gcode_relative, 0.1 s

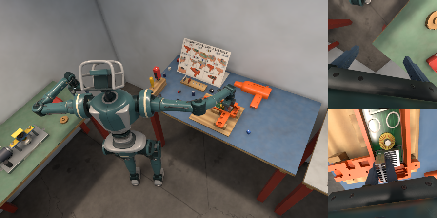R 191 -744 81, 0 -1 -100, 86 -51 1, 17. L 299 388 154, 1 0 -100, 1 100 0, 110. Base. Camera -830 -514 1471, 59 14 -80, 7 -99 -12

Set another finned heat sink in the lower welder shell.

T1 G91 G1 X0.1 Y0.0 Z-5.0 A0.1 B0.6 C0.3 S0.4
